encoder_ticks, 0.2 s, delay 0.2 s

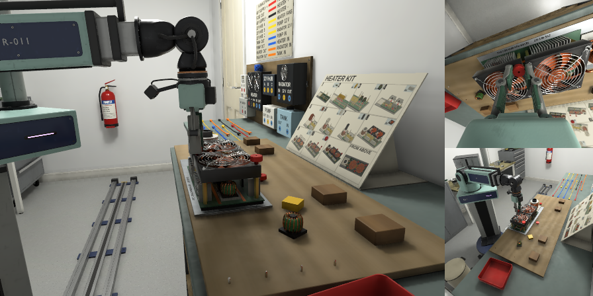R joints -45 92 16 15 0 -91 -167, 397 349 126, 0 0 -100, -53 85 0, 23. Torso joints 699. Base. Camera 829 -141 276, -58 78 -24, 81 59 -3
1534,3091,16,15,2049,1008,151,23,699,0,0,2048

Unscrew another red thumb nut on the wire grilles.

1534,3091,15,15,2048,1008,429,38,699,0,0,2048
